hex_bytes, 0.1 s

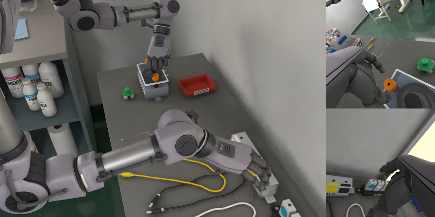R 164 654 501, 29 95 5, 93 -27 -24, 96, tips 15 -12 123, 26 105 124, 5 106 125, -16 106 122, -40 102 103. L -61 712 1040, 0 100 0, 24 0 97, 27, tips 15 -17 124, 23 -75 126, 5 -44 74, -11 -40 66, -27 -38 60. Base. Camera 838, -3 66 75, 100 5 0

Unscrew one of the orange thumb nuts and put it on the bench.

800800800800800800000800800800800800800800800800800800800800800800801803863800800800B78800800800800800800800800800800800800800800800800800800
